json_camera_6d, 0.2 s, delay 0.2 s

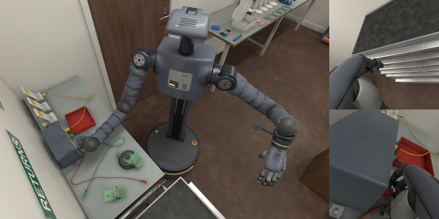R -503 243 1141, -27 65 71, -58 -70 42, 0, tips 14 41 102, 17 66 107, 7 45 63, -10 43 55, -22 42 51. L 413 256 809, -4 61 79, 31 -75 59, 96, tips 15 12 123, 21 -106 124, 4 -106 125, -13 -107 122, -28 -104 102. Base. Camera 1107, 4 -61 -79
{"right": {"position": [-0.503, 0.243, 1.141], "rotation": [-0.769, 0.297, -0.567, -0.580, -0.695, 0.424], "gripper": 0.000, "thumb": [0.014, 0.041, 0.102], "index": [0.017, 0.066, 0.107], "middle": [0.007, 0.045, 0.063], "ring": [-0.010, 0.043, 0.055], "little": [-0.022, 0.042, 0.051]}, "left": {"position": [0.413, 0.256, 0.809], "rotation": [-0.951, -0.266, 0.159, 0.308, -0.748, 0.588], "gripper": 0.096, "thumb": [0.015, 0.012, 0.123], "index": [0.021, -0.106, 0.124], "middle": [0.004, -0.106, 0.125], "ring": [-0.013, -0.107, 0.122], "little": [-0.028, -0.104, 0.102]}, "base": [0.000, 0.000, 0.000]}

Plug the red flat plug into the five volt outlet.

{"right": {"position": [-0.507, 0.248, 1.134], "rotation": [-0.767, 0.298, -0.568, -0.586, -0.687, 0.431], "gripper": 0.000, "thumb": [0.021, 0.062, 0.086], "index": [0.025, 0.033, 0.086], "middle": [0.007, 0.045, 0.063], "ring": [-0.010, 0.043, 0.056], "little": [-0.022, 0.042, 0.051]}, "left": {"position": [0.412, 0.259, 0.809], "rotation": [-0.951, -0.266, 0.159, 0.308, -0.750, 0.585], "gripper": 0.096, "thumb": [0.015, 0.012, 0.123], "index": [0.021, -0.106, 0.124], "middle": [0.004, -0.106, 0.125], "ring": [-0.013, -0.107, 0.122], "little": [-0.028, -0.104, 0.102]}, "base": [0.000, 0.000, 0.000]}
